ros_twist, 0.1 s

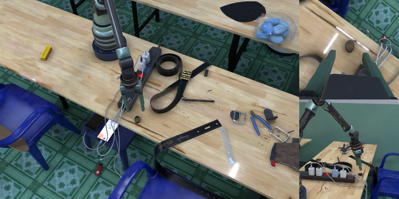R 349 -300 553, 16 -13 -98, -86 -50 -7, 52. Camera 818 -879 1596, -34 50 -80, 86 51 -5

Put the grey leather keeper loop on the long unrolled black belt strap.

twist: {linear: {x: 0.008, y: -0.001, z: -0.006}, angular: {x: 0.00, y: 0.00, z: 0.00}}
gripper: {position: 0.052}
